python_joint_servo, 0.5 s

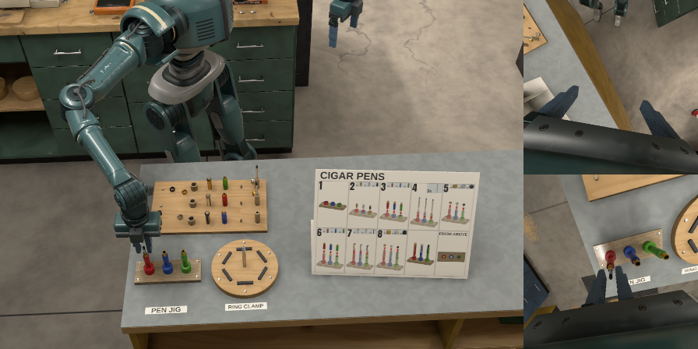R joints 90 85 -105 68 -85 75 -144, 370 -646 121, 1 -2 -100, 80 60 0, 18. L joints 120 32 -101 87 -65 97 -126, 479 149 375, 0 0 -100, 0 100 0, 110. Torso joints 490. Base. Camera 1190 -1234 1441, -40 54 -74, 81 58 -1
right.servo_j([1.572, 1.487, -1.835, 1.195, -1.485, 1.309, -2.512])
right.gripper.move(0.018)
left.servo_j([2.094, 0.561, -1.763, 1.512, -1.136, 1.691, -2.206])
left.gripper.move(0.110)
torso.move(0.490)
base.move(0.000, 0.000, 0.000)

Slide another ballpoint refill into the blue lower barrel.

right.servo_j([1.634, 1.515, -1.770, 1.259, -1.539, 1.426, -2.469])
